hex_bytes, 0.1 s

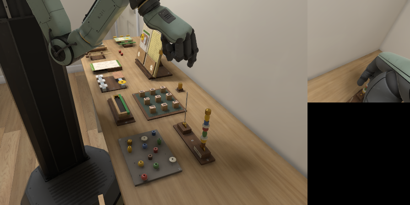R 80 265 655, 17 97 19, 75 -1 -66, 37, tips 20 16 149, 20 91 150, 8 53 90, -14 48 80. Camera 528, 0 54 84, 100 0 0

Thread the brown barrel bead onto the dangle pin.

7107E18287AB8668BACA88008327FF80D7D6800800800800800800800
